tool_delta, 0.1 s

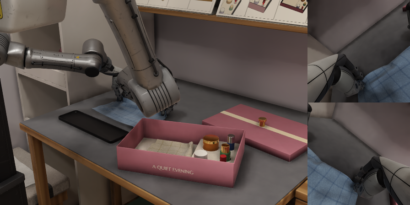R 22 574 1349, 1 100 0, 69 -1 73, 0, tips 18 45 132, 26 58 135, 7 56 133, -11 47 60. L -142 573 1506, 1 100 1, -69 1 -72, 0, tips 17 -42 134, 26 -56 136, 6 -55 134, -11 -46 60. Base. Camera 595, -1 37 93, 100 3 0

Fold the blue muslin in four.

R500500500t500501500i499499499m500502501r500499502 L500500500t500496499i500501499m500498500r500501503 B500500500
